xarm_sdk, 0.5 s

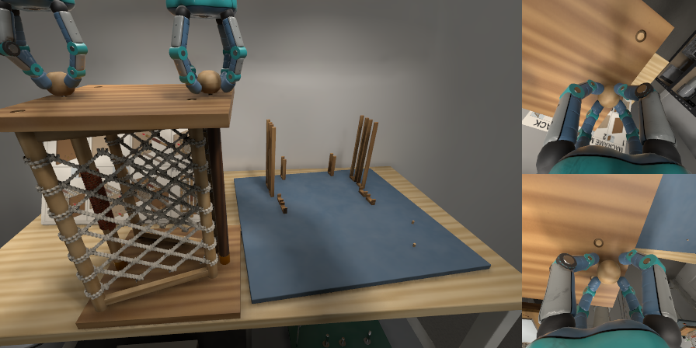R 534 -67 348, -1 0 -100, -73 -68 1, 41, tips 0 -28 123, 27 0 123, 0 27 123, -27 0 123. L 579 123 354, 0 0 -100, -87 49 0, 24, tips 0 19 123, 19 0 123, 0 -19 123, -19 0 123. Base. Head -17 27. Camera 164 -27 393, 85 -26 -45, -29 -96 0
right.set_servo_cartesian([534.5, -67.4, 348.0, 179.6, 0.5, -47.0])
right.set_gripper_position(277)
right.move_thumb(0.0, -27.5, 122.8)
right.move_index(27.2, 0.0, 123.1)
right.move_middle(0.0, 27.0, 123.0)
right.move_ring(-27.2, 0.0, 123.1)
left.set_servo_cartesian([579.0, 122.9, 354.3, 179.8, -0.1, -119.4])
left.set_gripper_position(165)
left.move_thumb(0.0, 18.6, 122.7)
left.move_index(18.7, 0.0, 122.8)
left.move_middle(0.0, -19.3, 122.9)
left.move_ring(-19.2, 0.0, 123.2)
base.move(0.0, 0.0, 0.0)
head.move(-17.0, 27.0)

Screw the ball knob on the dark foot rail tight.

right.set_servo_cartesian([537.0, -66.8, 352.2, 179.6, 0.5, -47.1])
right.set_gripper_position(213)
right.move_thumb(0.0, -23.5, 122.8)
right.move_index(22.2, 0.0, 123.1)
right.move_middle(0.0, 22.0, 123.0)
right.move_ring(-22.2, 0.0, 123.1)
left.set_servo_cartesian([579.2, 123.1, 353.8, 179.8, -0.1, -116.5])
left.set_gripper_position(179)
left.move_thumb(0.0, 20.8, 122.7)
left.move_index(19.9, 0.0, 122.8)
left.move_middle(0.0, -20.5, 123.0)
left.move_ring(-20.4, 0.0, 123.3)
